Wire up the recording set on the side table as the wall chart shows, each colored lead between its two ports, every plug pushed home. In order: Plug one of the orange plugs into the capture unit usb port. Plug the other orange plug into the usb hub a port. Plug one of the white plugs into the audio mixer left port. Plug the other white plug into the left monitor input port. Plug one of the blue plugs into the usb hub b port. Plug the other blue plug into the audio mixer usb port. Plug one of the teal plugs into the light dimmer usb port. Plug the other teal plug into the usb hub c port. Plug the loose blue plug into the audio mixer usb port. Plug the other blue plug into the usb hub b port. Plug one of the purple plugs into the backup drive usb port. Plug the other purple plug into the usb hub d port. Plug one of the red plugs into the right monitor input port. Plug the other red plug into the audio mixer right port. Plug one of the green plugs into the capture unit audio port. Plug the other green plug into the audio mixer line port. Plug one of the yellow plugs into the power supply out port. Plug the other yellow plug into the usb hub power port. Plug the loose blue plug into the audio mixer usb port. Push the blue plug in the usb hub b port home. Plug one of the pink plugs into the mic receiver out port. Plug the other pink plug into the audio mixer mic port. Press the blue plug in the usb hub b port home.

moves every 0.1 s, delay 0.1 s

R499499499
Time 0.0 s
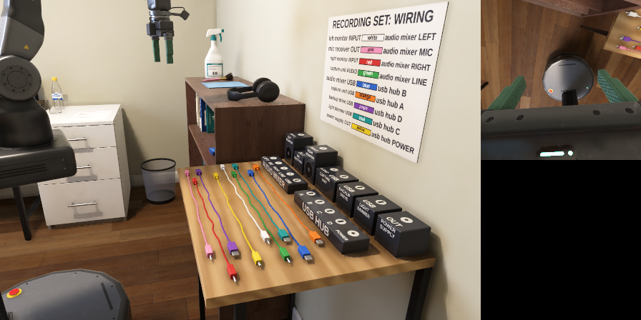C520 R431519552500600500556500417110e363421504

B501497500
B502488500
R501500499 B505476500
B507463500
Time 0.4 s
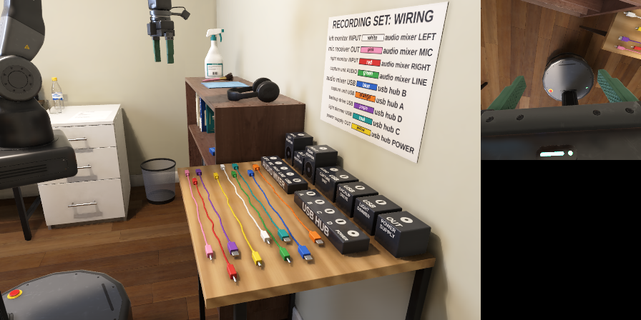C520 R433519551500600500556500417110e364421502

B510453500
B511445500
B512440500
B513437500
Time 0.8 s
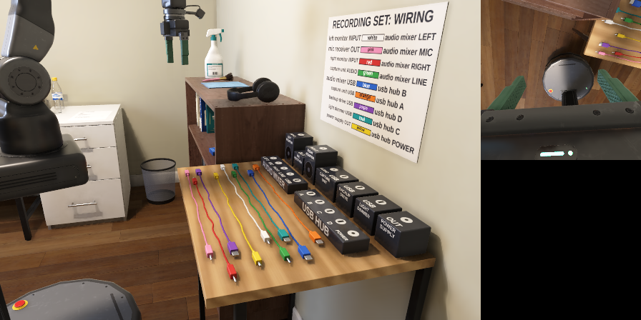C520 R448519535500600500556500417110e378421489

B513436500
B513437500
B512441500
B510447500
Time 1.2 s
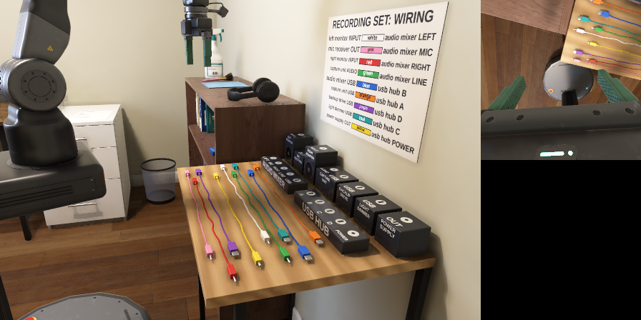C520 R468519516500600500556500417110e398421469

B509456500
B507467500
B504478500
B502490500
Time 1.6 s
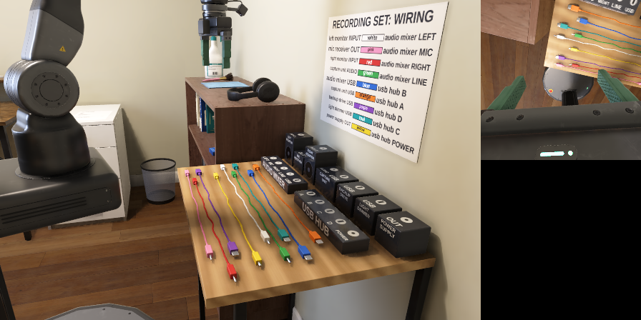C520 R481519503500600500556500417110e412421456

hold
hold
hold
hold
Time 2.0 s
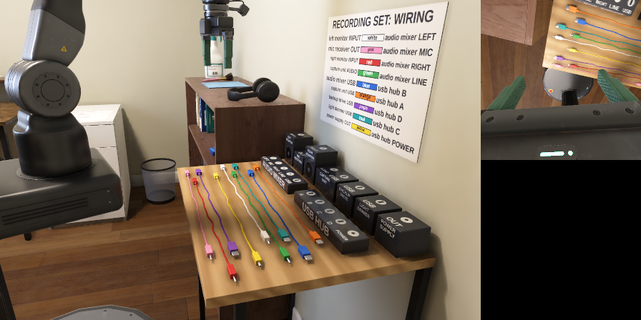C520 R482519503500600500556500417110e413421454

R502499495499498500460
R506498489497495499460
R512497480494491499460
R517497471492487499500
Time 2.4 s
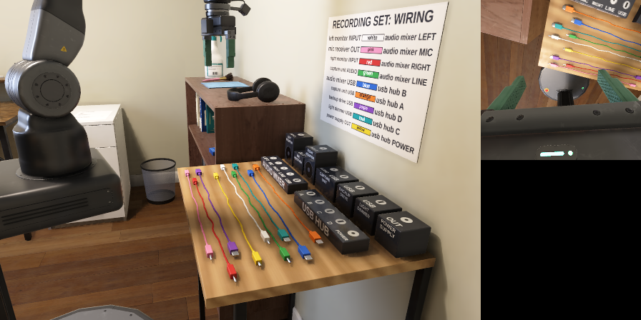C520 R484519500501600497560497420106e414421454

R524500460488482499460
R528504453485478499460
R530511450483475500468
R531517449482474502500
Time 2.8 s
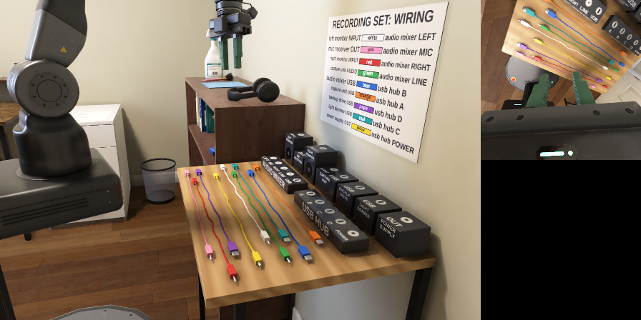C520 R494520482505598480580484442025e418422454

R530525451480474504500
R528531453480475505500
R526536457480476506500
R524540460481477507500
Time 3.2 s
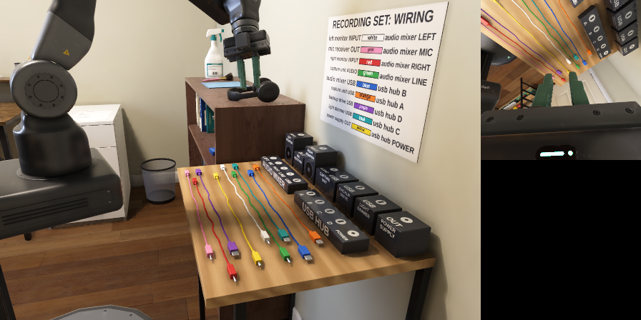C520 R507531462510589456596480480024e429426457

R522544463482479508500
R520545466482481508500
R516540472485484508500
R512532479488488507500
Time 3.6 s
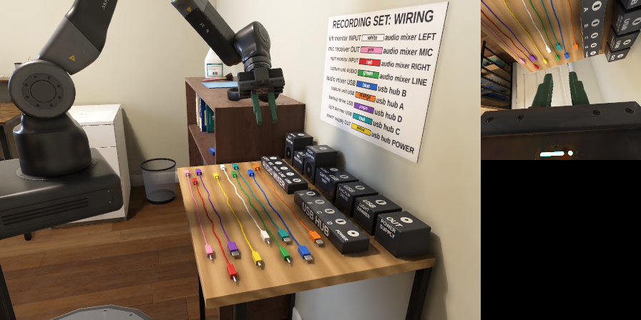C520 R516550447515577438599492513024e446436463

R508521485492492504500
R504513491495495502500
R501506496497497501500
R500502499499499500500
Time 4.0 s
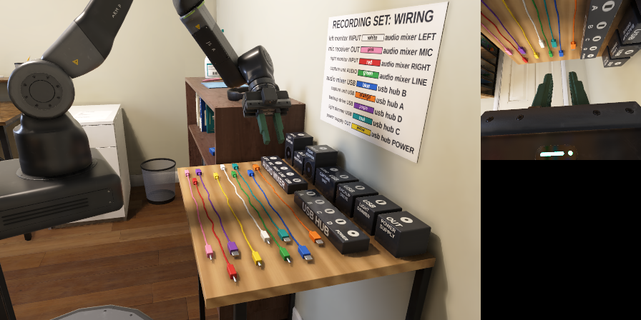C520 R520558441517571432597500524024e456444465

hold
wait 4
R498498499
hold
hold
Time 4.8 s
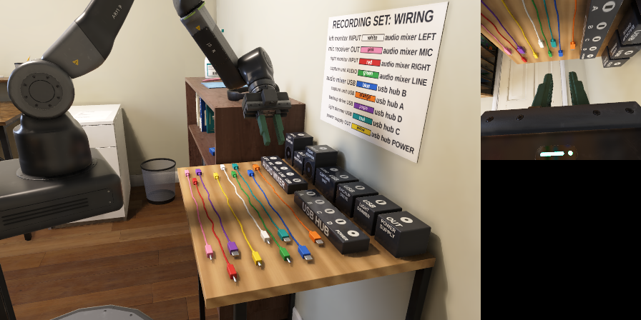C520 R520558441517571432597500525024e457444466

hold
R504500494
R509501485
R517508472
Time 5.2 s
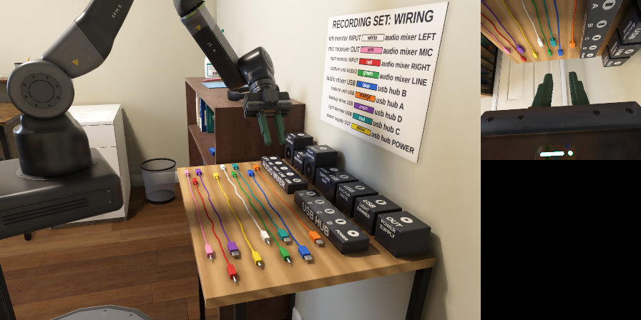C520 R521558439517571432597500525024e457444465

R523518462500499500500
R526532458
R524543460
R519547467
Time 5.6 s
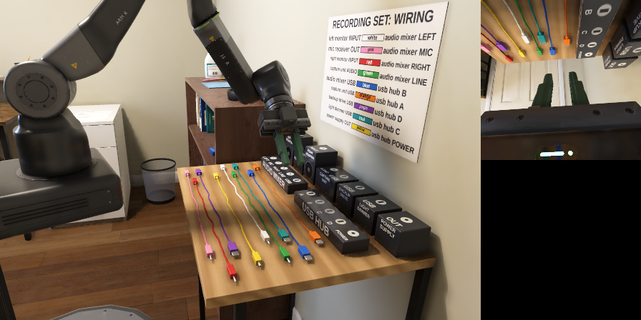C520 R531568424517571432597501525024e467450458

R514544475500499499500
R508534486
R503523495
R500510499
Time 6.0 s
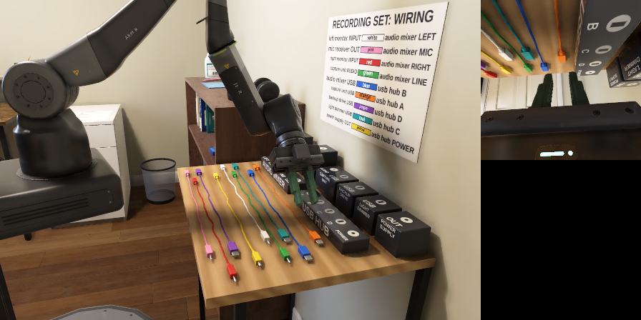C520 R536585414518571432597500526024e481464452

R499503500
hold
hold
R500503496
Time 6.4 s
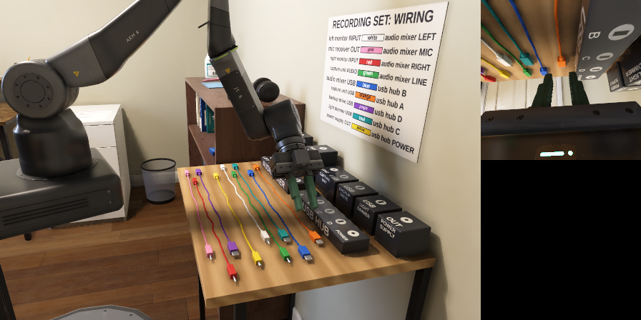C520 R536587414518571432597500526024e482466451

R502509491
R503516484
R504520480
R504517482
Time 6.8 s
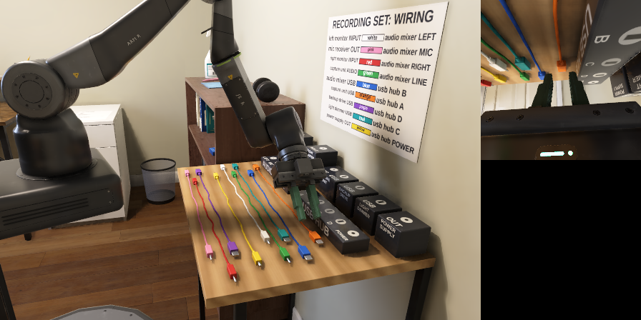C520 R538592409518571432597500526024e485469449

R503512487
R501506494
hold
hold
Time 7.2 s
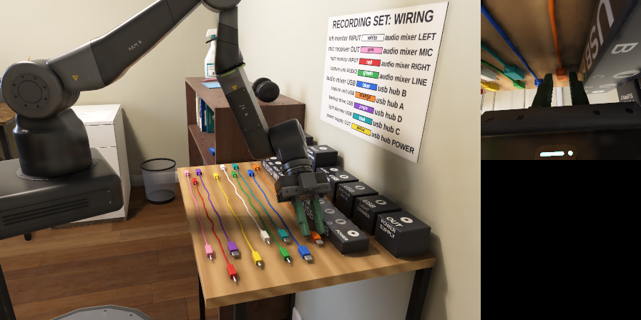C520 R539597405518571432597500526024e488474444

R499498500500500500476
hold
R499499500
hold
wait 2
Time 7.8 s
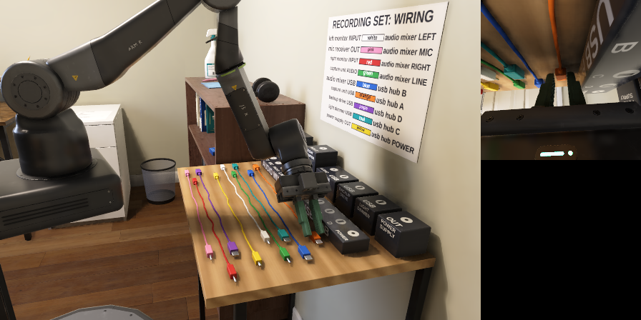C520 R539597405518571432597500526015e488474444

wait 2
R499492501501500500500
R499483501503500500500
R499469501506500501500
R499460502509500503500
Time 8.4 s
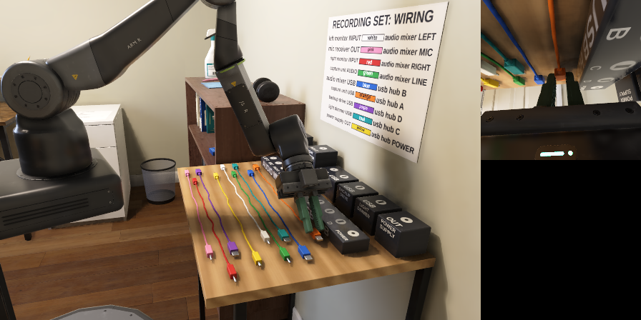C520 R539594405518572433597500526015e486471444

R499460509516500505500
R500466516523500507500
R502475521529500508500
R503483525532501509500
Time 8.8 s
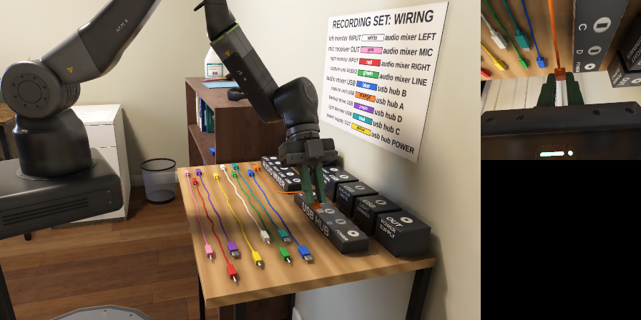C520 R539579408513586451596500526015e476456442

R504488529534501510500
R504489533536500510500
R504491535537500510500
R504494536537500510500
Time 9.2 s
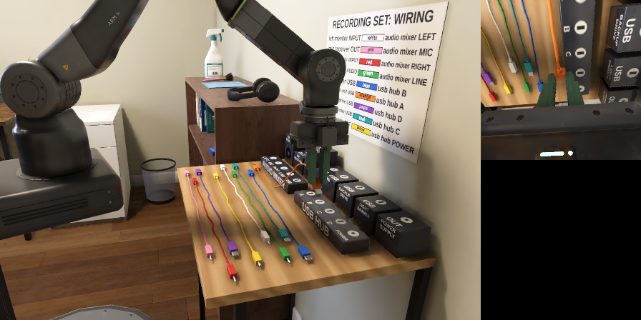C520 R541573418502600491597500526015e473452436

R504498537536500510500
R504500538535500510500
R503504534531500508500
R502509527525500507500
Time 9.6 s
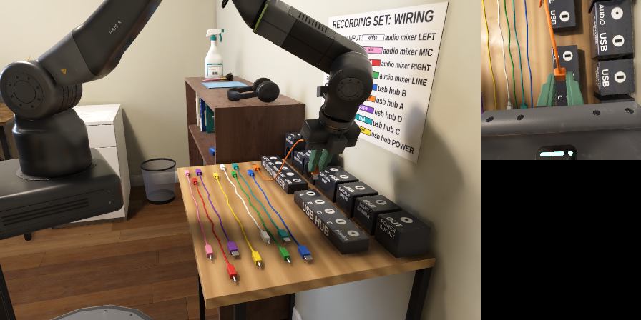C520 R544571436487588547597500526015e480461427

R501519518516500505500
R500529510509500503500
R498529505
R498522501502500501500
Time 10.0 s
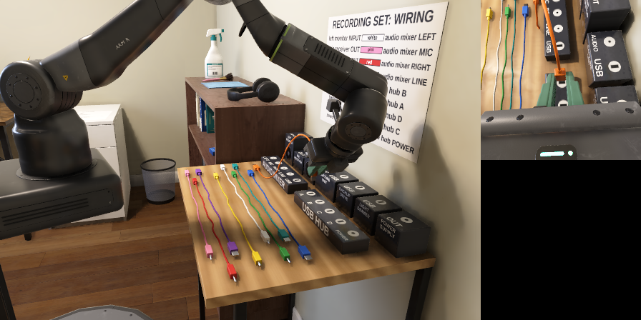C520 R545579444482571567596500526015e488474424

R498511500
hold
hold
hold
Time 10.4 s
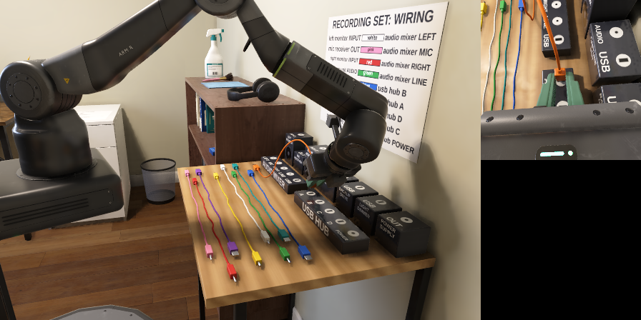C520 R545585444481570569596500526015e491478423

R499500500
hold
hold
hold
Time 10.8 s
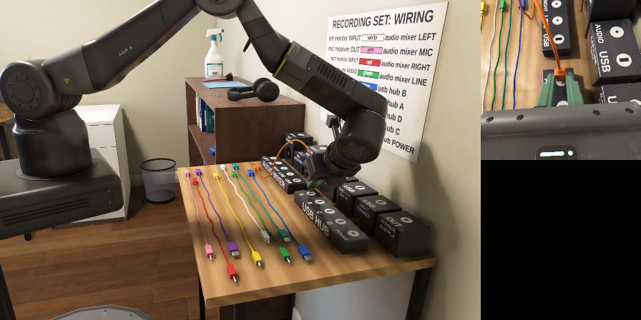C520 R545585444481570569596500526015e491479423

R498501501
R498503501
R498504500
R499504500
R499505500
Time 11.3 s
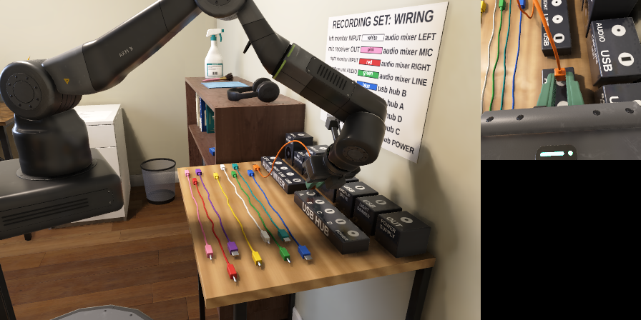C520 R545586445481570569596500526015e491479423

R499505500
R499505500
R499506500
R499507500
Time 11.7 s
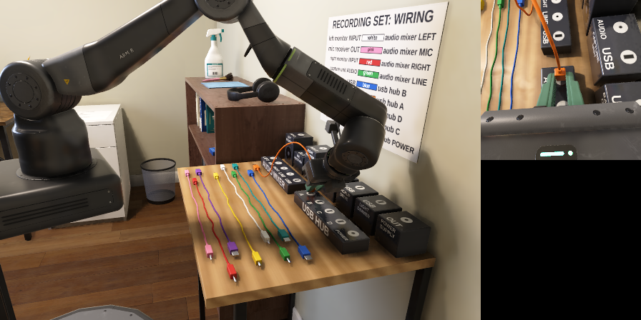C520 R545588445481570569596500527015e492481423

R499508500
R499508500
R499509500
R499499500500500500500
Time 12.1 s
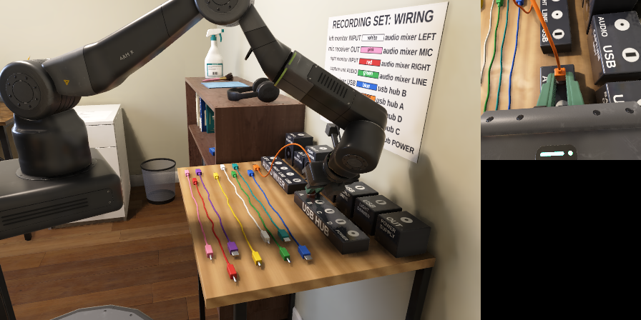C520 R545590445481569570596500527015e492482422

R499500500498500500500
hold
hold
hold
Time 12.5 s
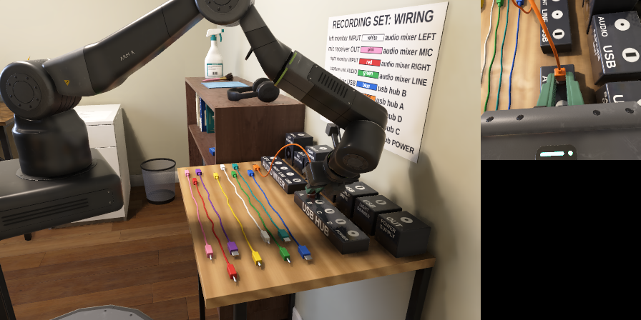C520 R545589445480569569596501527015e492482423

R499500500
R499499500500500500500
hold
hold
hold
hold
R499499500500500500515
R499499500500500500513
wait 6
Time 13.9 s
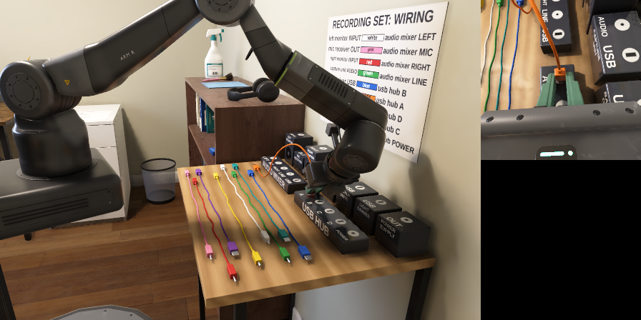C520 R545589445480569570596501527023e492482423

hold
hold
R499499501499502500500
R498500501496505500500
R498499501493509500500
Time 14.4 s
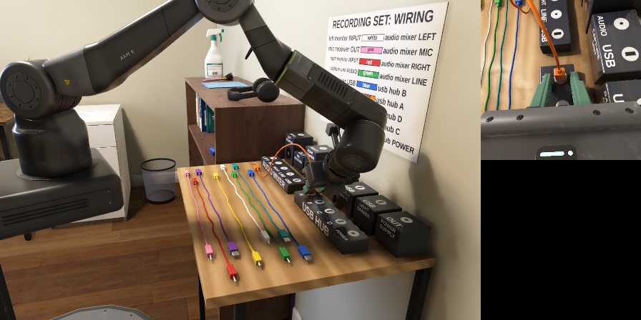C520 R545590445482570569597501525028e492482423

R498499501490515501500
R499499501489521501500
R499498502489525501500
R499498502489527501500
